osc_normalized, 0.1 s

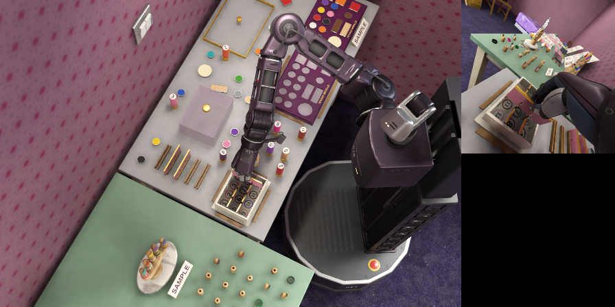R 436 2 101, 2 14 -99, 44 89 13, 0, tips 13 32 104, 20 44 105, 6 43 105, -9 36 47, -19 35 43. Base. Camera 540 567 1801, -3 -35 -94, -100 5 2

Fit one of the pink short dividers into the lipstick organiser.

[0.000, 0.000, -0.028, 0.000, 0.000, 0.000, 1.00, 0.000, 0.000, 0.000, 0.000, 0.000, 0.000, 0.000, 0.000, 0.000, 0.000, 0.000, 0.000, 0.000, 0.000, 0.000, 0.000, 0.000, 0.000]
